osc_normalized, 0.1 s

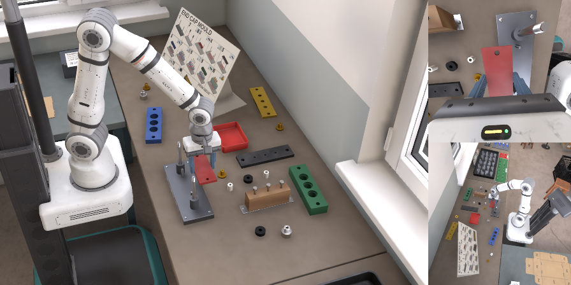R 397 -153 842, -1 0 -100, -100 -1 1, 57. Base. Camera 69 -1370 2015, 22 73 -65, 96 -29 0

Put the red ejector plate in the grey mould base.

[-0.096, -0.010, -0.016, 0.000, 0.000, 0.000, 0.14, 0.000, 0.000, 0.000]
